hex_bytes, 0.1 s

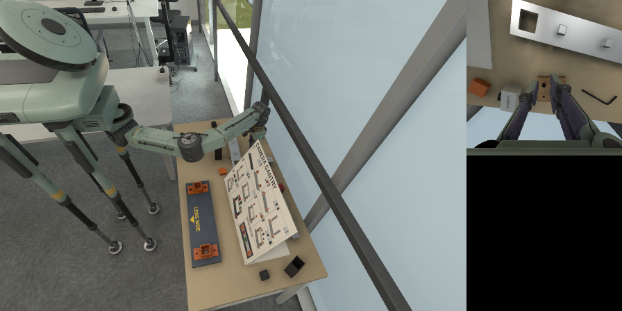R 145 870 809, -1 100 0, -37 0 93, 21. Base. Camera 939, 3 76 65, 100 -4 0

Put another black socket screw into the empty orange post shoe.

7FA80A801800800800D39800800800
